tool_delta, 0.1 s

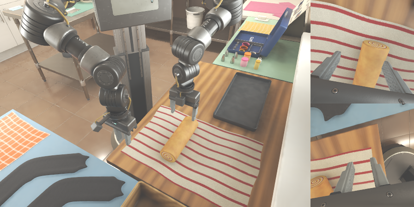R -141 593 489, 0 100 -1, -84 1 54, 33. L 93 594 617, 0 100 -1, 84 -1 -54, 85. Base. Camera 1482, -3 65 76, 100 4 0

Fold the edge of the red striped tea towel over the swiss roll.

R480499516 L533462507500501500460
